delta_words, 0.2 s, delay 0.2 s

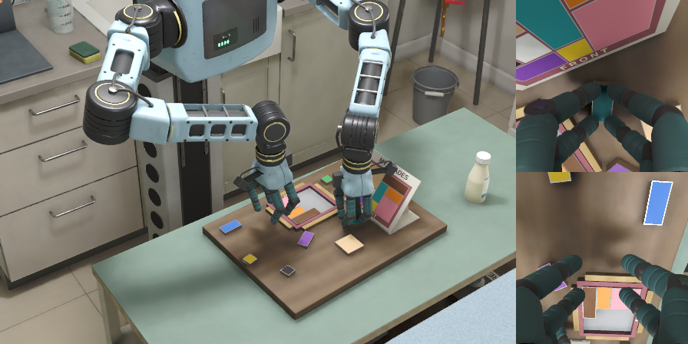R 35 1068 1280, 4 100 3, -65 0 76, 35, tips 18 -26 131, 19 26 131, -19 25 131, -19 -25 131. L 208 1111 1305, 0 100 -1, 25 -1 -97, 5, tips 19 12 131, 19 -9 131, -19 -11 130, -19 10 131. Base. Camera 1154, 0 61 80, 100 0 0

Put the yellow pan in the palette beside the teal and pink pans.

R left 26 down 5 near 64 tipaway 1 ccw 4 tipright 1 open 1t500500500i500501500m500500500r500500500 L left 12 up 23 away 6 cw 8 close 5t500492497i500514493m500512495r500488495
